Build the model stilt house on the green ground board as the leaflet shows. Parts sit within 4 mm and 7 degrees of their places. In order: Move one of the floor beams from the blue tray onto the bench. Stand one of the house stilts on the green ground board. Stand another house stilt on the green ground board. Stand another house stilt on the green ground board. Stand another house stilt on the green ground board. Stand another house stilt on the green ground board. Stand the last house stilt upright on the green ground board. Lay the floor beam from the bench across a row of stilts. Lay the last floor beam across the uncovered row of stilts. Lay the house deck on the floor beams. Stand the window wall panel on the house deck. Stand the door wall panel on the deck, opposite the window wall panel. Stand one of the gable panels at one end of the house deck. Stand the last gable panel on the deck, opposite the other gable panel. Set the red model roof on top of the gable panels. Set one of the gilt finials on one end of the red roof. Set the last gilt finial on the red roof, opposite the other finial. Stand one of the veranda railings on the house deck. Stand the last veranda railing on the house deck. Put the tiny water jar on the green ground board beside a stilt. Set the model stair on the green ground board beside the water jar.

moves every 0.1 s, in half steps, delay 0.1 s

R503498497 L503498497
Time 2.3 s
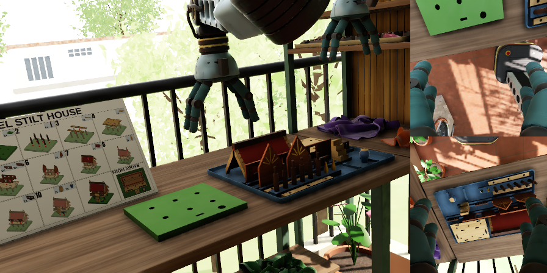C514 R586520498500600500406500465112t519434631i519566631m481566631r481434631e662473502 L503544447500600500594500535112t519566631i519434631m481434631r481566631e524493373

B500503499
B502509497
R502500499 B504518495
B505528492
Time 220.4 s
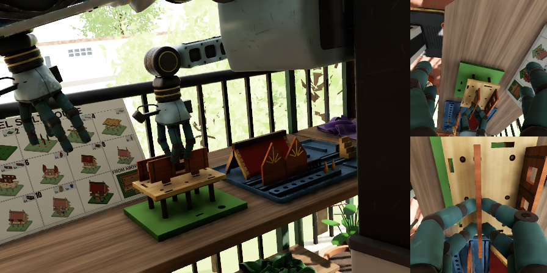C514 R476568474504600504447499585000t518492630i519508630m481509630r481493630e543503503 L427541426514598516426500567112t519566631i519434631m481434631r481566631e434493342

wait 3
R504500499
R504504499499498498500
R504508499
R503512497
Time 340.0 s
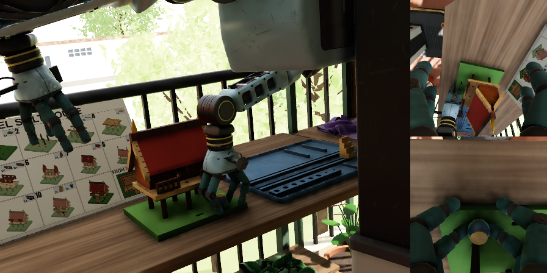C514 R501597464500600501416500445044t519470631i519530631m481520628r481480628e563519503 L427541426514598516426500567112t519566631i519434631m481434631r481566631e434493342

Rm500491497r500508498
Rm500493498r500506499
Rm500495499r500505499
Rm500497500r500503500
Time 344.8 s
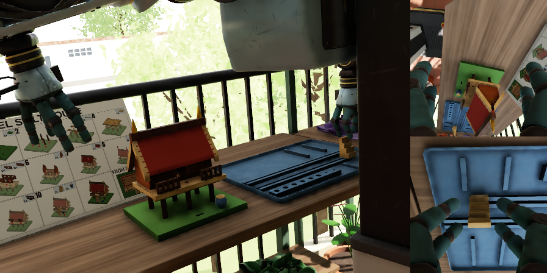C514 R600581539500600500416500446044t519470631i519530631m481530631r481470631e634475494 L427540426514598516426500567112t519566631i519434631m481434631r481566631e434493343

R499498498
R497498497
hold
hold
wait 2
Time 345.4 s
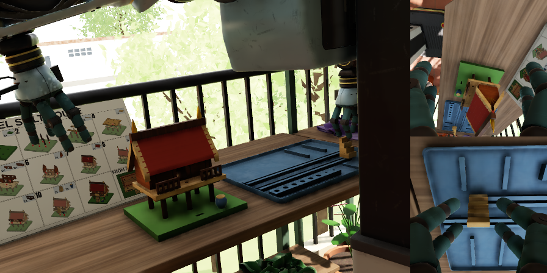C514 R599581539500600500416500446044t519470631i519530631m481530631r481470631e634475494 L427540426514598516426500567112t519566631i519434631m481434631r481566631e434493343

R500508497497500500500
R499518498
R500536500
R500550500
R500550500
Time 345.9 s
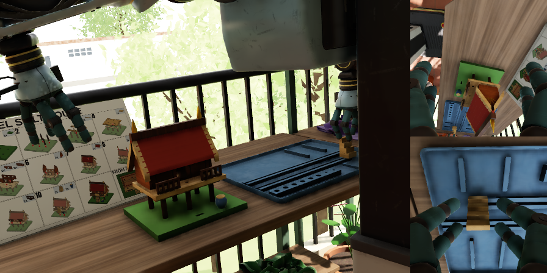C514 R599583539500600499416500446044t519470631i519530631m481530631r481470631e633476495 L427540426514598516426500567112t519566631i519434631m481434631r481566631e434493343

R500540497
R500524497
hold
R502504499
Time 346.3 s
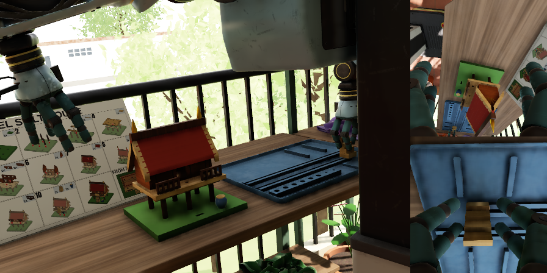C514 R599590539500600499416499446044t519470631i519530631m481530631r481470631e631479498 L427540426514598516426500567112t519566631i519434631m481434631r481566631e434493343

Rt500505500i500495500m500495500r500505500
hold
R500498497t500505500i500495500
Rt500505500i500495500m500496500r500505500
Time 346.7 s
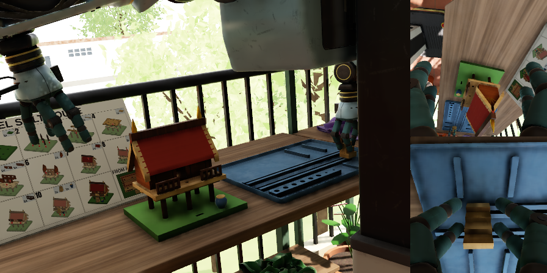C514 R599591539500600499416500446038t519473631i519527631m481527631r481473631e630480498 L427540426514598516426500567112t519566631i519434631m481434631r481566631e434493343

Rt500505500i500495500m500496500r500505500
Rm500499500r500499500
Rt500503499i500495499m500494499r500505499
Rt500507497i500488496m500486496r500514496
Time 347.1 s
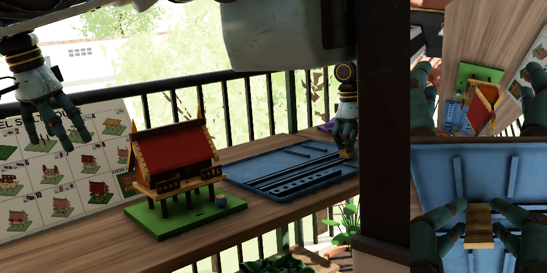C514 R599591539500600499416500446027t519479631i519522631m481525631r481475631e630480498 L427540426514598516426500567112t519566631i519434631m481434631r481566631e434493343

Rt500512495i500481492m500479492r500522492
Rm500479492
Rt500494502i500508503m500497500r500503500
Rt500490504m500497501r500504501
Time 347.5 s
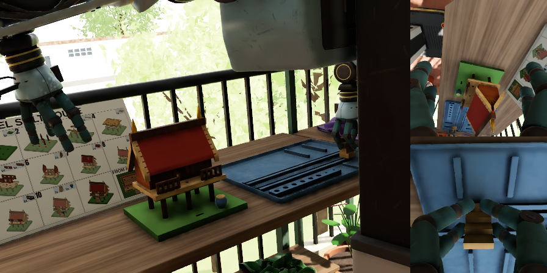C514 R599591539500600499416500446001t519489627i519506625m481523631r481476631e630480498 L427540426514598516426500567112t519566631i519434631m481434631r481566631e434493343

Rm500496501
Rr500506500
Rm500494499r500507499
Rm500493498r500508498
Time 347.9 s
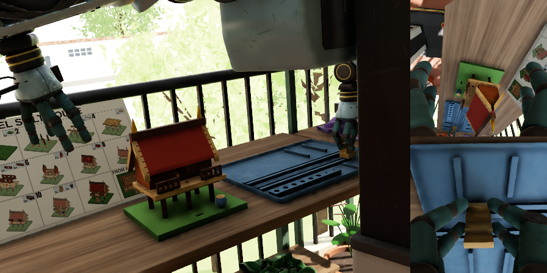C514 R599591539500600499416500446023t519480631i519519631m481524632r481475632e630479498 L427540426514598516426500567112t519566631i519434631m481434631r481566631e434493343

hold
Rm500492498r500509498
Rm500491498r500510497
hold
Rm500490498r500511497
R500498500m500490497r500511497
R502488499m500489497r500512497
R499470496m500488497
R491438486r500513496
R483412473m500487496r500514496
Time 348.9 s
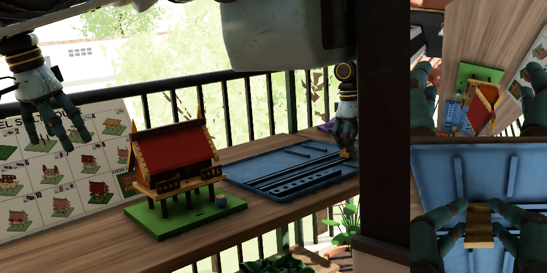C514 R599589539500600499416500446024t519479631i519520631m481524632r481476632e631479498 L427540426514598516426500567112t519566631i519434631m481434631r481566631e434493343

R465398446e537458451
R447400421m500486496r500515496e536464446
R424422397r500515495
R407450379m500485495r500516495
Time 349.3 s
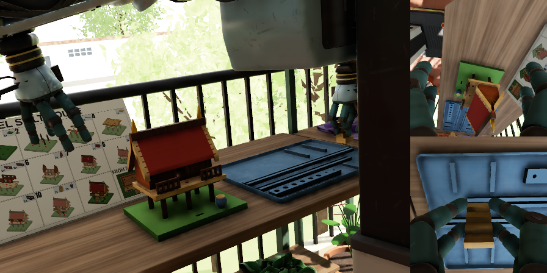C514 R595575533500600500416500446024t519479631i519520631m481524632r481476632e636472491 L427540426514598516426500567112t519566631i519434631m481434631r481566631e434493343

R395474371m500484495
R385488372r500517495
R372494393498498501500r500517494
R360496414m500483494r500518494
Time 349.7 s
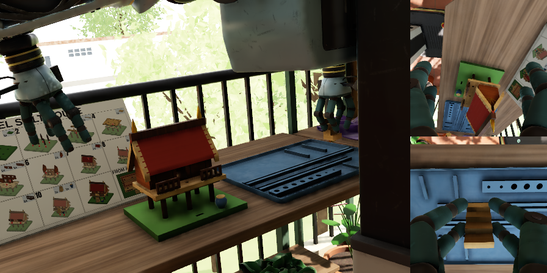C514 R579569515501600500416501446024t519479631i519520631m481524632r481477632e637471489 L427540426514598516426500567112t519566631i519434631m481434631r481566631e434494343

R348498424m500482494
R338498419r500518494
R340498399m500481494r500519494e364596590
R348498380m500481493r500519493
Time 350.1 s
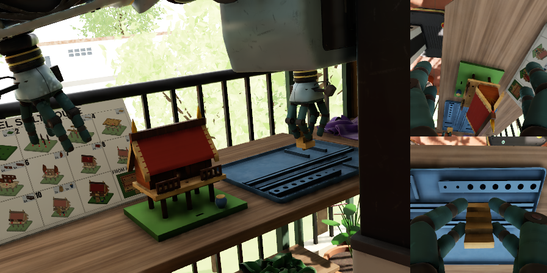C514 R556569502501600499416500446024t519479631i519520631m481523632r481477632e626483503 L427540426514598516426500567112t519566631i519434631m481434631r481566631e434494343

R370498366m500480493r500520493
R388496362
R388496372m500479493r500521493
R378498388m500479492
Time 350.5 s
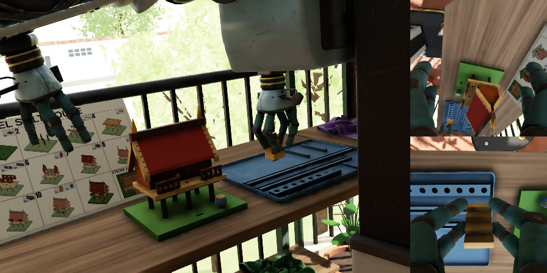C514 R534569483501600499416501446024t519479631i519520631m481523632r481477632e602498513 L427541426514598516426500567112t519566631i519434631m481434631r481566631e434493343

R362498407r500522492e321558485
R351498418m500478492e322544471
R349502428e332530458
R352510436m500477491r500523491
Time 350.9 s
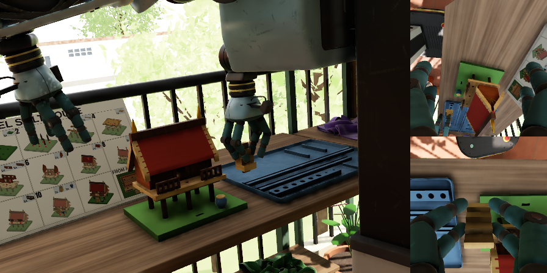C514 R514569467501600499416501446024t519479631i519520631m481523632r481477632e574508513 L427540426514598516426500567112t519566631i519434631m481434631r481566631e434493343

R376530448
R400552461m500476491r500524491
R435572476
R461580488m500475490r500525490
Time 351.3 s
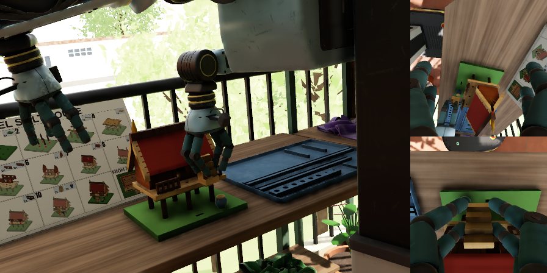C514 R492573458502600499416501446024t519479631i519520631m481523632r481477632e553512504 L426541426514598516426500567112t519566631i519434631m481434631r481566631e434493342

R483572496
R496556501
R501534502m500474490r500526490
hold
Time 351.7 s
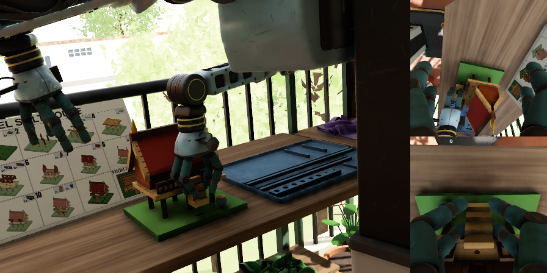C514 R487584457501600499416500446024t519479631i519520631m481523632r481477632e550516499 L427540426514598516426500567112t519566631i519434631m481434631r481566631e434493342

Rm500473489r500527489
hold
hold
Rm500472488r500528488
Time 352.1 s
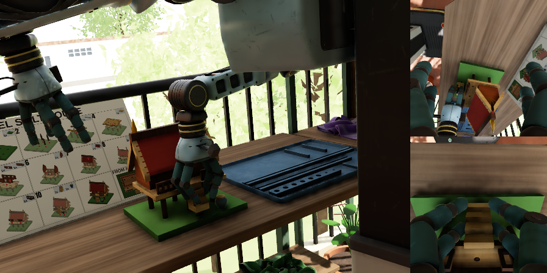C514 R487586457500600499416500445024t519479631i519520631m481523632r481477632e550517499 L427541426514598516426500567112t519566631i519434631m481434631r481566631e434493342

hold
Rm500471488r500529488
R504500502
Rm500471487
Rm500470487r500530487
R504498502
Rr500531487
Rm500469486
Rr500531486
Rm500468486r500532486
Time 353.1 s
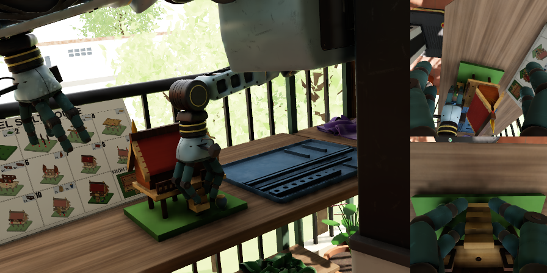C514 R487586457500600499416500445024t519479631i519520631m481523631r481477632e550517499 L427541426514598516426500567112t519566631i519434631m481434631r481566631e434493342

hold
R501500502501500502500m500468485r500532485
R503504503m500467485r500533485
R503508503
R503510500
R503512500m500466484r500534484
R502512499
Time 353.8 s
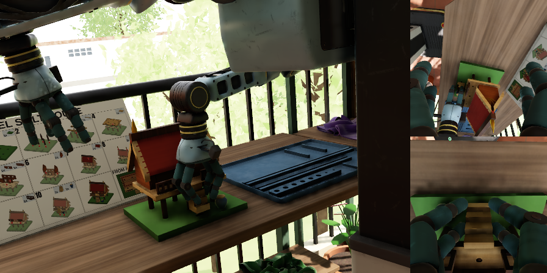C514 R487587458500600500416500446024t519479631i519520631m481523631r481477632e551517499 L427541426514598516426500567112t519566631i519434631m481434631r481566631e434493342

R503512500
R503512500m500465483r500535483
R503512500
R503510500
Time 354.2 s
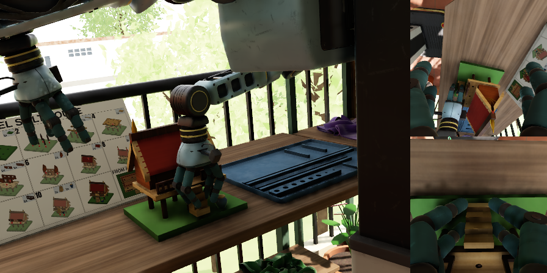C514 R487590458500600500416500445024t519479631i519520631m481523631r481477632e551518498 L427541426514598516426500567112t519566631i519434631m481434631r481566631e434493342

Rm500464483r500536483
Rr500536482
Rm500464482
Rm500463482r500537482
hold
Rm500463481r500537481
Rt500488500i500513500m500474487r500526487
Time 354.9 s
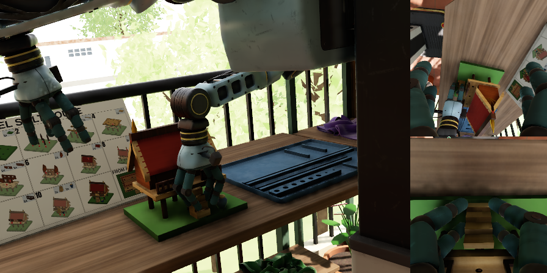C514 R487591458500600500416500445024t519479631i519520631m481523631r481477632e551518498 L427541426514598516426500567112t519566631i519434631m481434631r481566631e434493342

Rt500487500i500514500m500476488r500524488
Rm500478489r500522489
Rm500480490r500521490
Ri500502500m500481491r500519491
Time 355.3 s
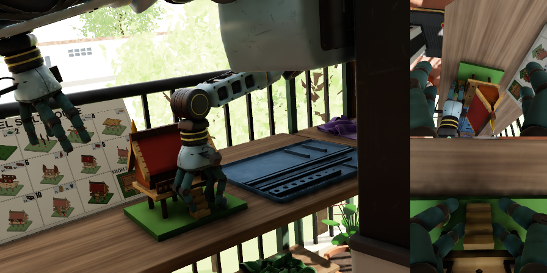C514 R487591458500600500416500446049t519467631i519532631m481523630r481477630e551519498 L427541426514598516426500567112t519566631i519434631m481434631r481566631e434493342

Rm500483492r500517492
Rm500485494r500515494
Rm500486495r500514495
Rm500488496r500512496
Rm500490497r500510497
Rm500492498r500508498
Rm500493499r500507498
Rm500495500r500505499
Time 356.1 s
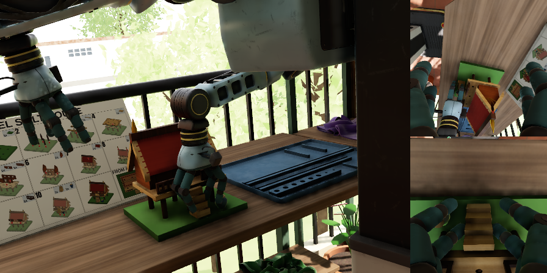C514 R487591458500600500416500445051t519467631i519533631m481524629r481476629e551519498 L427541426514598516426500567112t519566631i519434631m481434631r481566631e434493342

Rm500497500r500503500
Rm500498500r500501500
Rm500499500r500500501
Rm500501501r500498501
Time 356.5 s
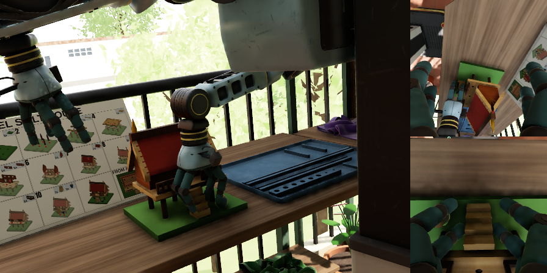C514 R487591458500600500416500445051t519467631i519533631m481525630r481475629e551519498 L427541426514598516426500567112t519566631i519434631m481434631r481566631e434493342

Rm500503501r500497501
Rm500504501r500496501
Rm500506501r500494501
Rm500506500r500494500
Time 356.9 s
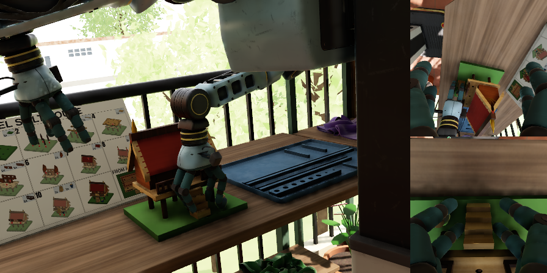C514 R487591458500600500416500445051t519467631i519533631m481528631r481472631e551519498 L427541426514598516426500567112t519566631i519434631m481434631r481566631e434493342

Rm500505500r500495500
hold
hold
R503486500
R504470499
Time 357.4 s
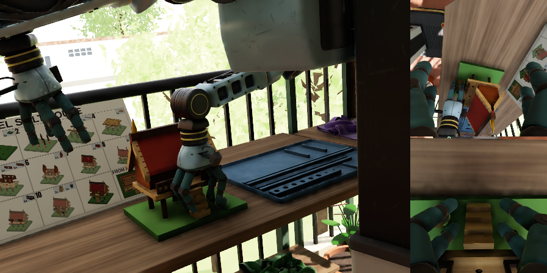C514 R487591458500600500416500445051t519467631i519533631m481533631r481467631e551519498 L427541426514598516426500567112t519566631i519434631m481434631r481566631e434493342

R508440501
R518412500
R539392504
R562390506e536458546
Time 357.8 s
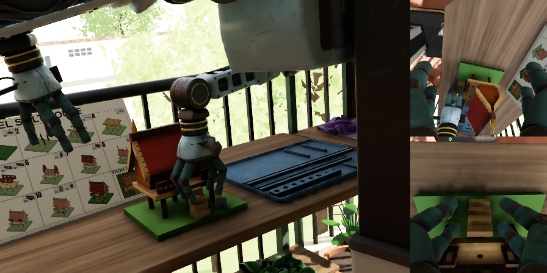C514 R488584458499600500416499446051t519467631i519533631m481533631r481467631e551516500 L427541426514598516426500567112t519566631i519434631m481434631r481566631e434493342

R583406509
R593432508
R582460507
R562480503
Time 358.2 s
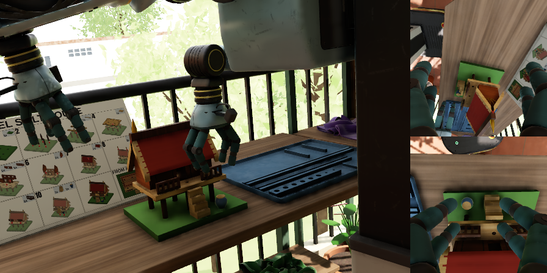C514 R499568459499600500416499446051t519467631i519533631m481533631r481467631e559511507 L427541426514598516426500567112t519566631i519434631m481434631r481566631e434493342

R538492502
hold
hold
hold
